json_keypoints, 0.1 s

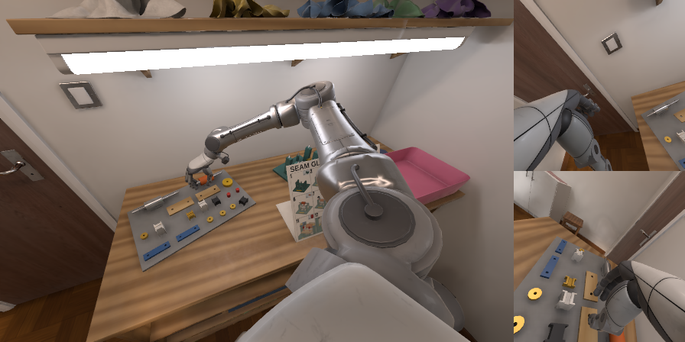R 661 -262 113, 1 3 -100, 46 89 3, 32, tips 15 26 134, 25 74 135, 7 75 135, -12 75 131. L 633 148 438, 0 0 -100, -100 0 0, 104, tips 9 10 133, 25 -112 135, 6 -113 135, -11 -113 131. Base. Head -44 41. Camera 117 -60 654, 54 -53 -66, -70 -72 0
{"right": {"points": [659.2, -265.9, 232.5, 648.9, -285.4, 111.7, 672.8, -239.5, 113.4], "thumb": [14.6, 26.4, 134.5], "index": [25.1, 74.2, 135.0], "middle": [6.8, 74.6, 135.0], "ring": [-11.6, 75.2, 131.4]}, "left": {"points": [633.0, 148.2, 558.4, 570.9, 148.3, 438.5, 694.6, 148.5, 438.2], "thumb": [8.8, 10.0, 133.1], "index": [24.9, -112.4, 134.9], "middle": [6.5, -112.6, 135.3], "ring": [-11.3, -113.2, 131.3]}, "base": [0.0, 0.0, 0.000], "head": [-0.770, 0.714]}

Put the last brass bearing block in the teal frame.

{"right": {"points": [654.8, -223.0, 225.3, 647.9, -244.0, 104.6, 663.5, -194.5, 106.2], "thumb": [14.2, 25.6, 133.6], "ring": [-11.6, 75.1, 131.4]}, "left": {"points": [633.3, 148.6, 558.1, 571.0, 148.7, 438.4, 694.7, 148.8, 437.9]}, "base": [-0.1, -0.1, 0.000]}
